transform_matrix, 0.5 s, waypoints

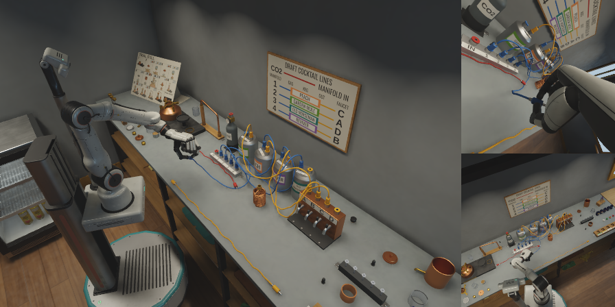R 469 115 981, 12 -44 -89, 97 -13 20, 2, tips 25 50 154, 26 82 157, 9 64 89, -14 62 79, -31 60 72. Base. Camera 487 -1244 2029, 12 78 -61, 98 -19 -6
matrix: 0.202 0.972 0.121 0.469 0.889 -0.130 -0.439 0.115 -0.411 0.196 -0.890 0.981; gripper: 0.002; thumb: 0.025 0.050 0.154; index: 0.026 0.082 0.157; middle: 0.009 0.064 0.089; ring: -0.014 0.062 0.079; little: -0.031 0.060 0.072
base: 0.000 0.000 0.000

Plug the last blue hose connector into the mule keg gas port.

matrix: 0.201 0.972 0.120 0.469 0.891 -0.130 -0.435 0.114 -0.408 0.194 -0.892 0.982; gripper: 0.000; thumb: 0.026 0.061 0.149; index: 0.028 0.071 0.152; middle: 0.009 0.064 0.088; ring: -0.015 0.062 0.079; little: -0.031 0.060 0.071
base: -0.005 0.010 0.000
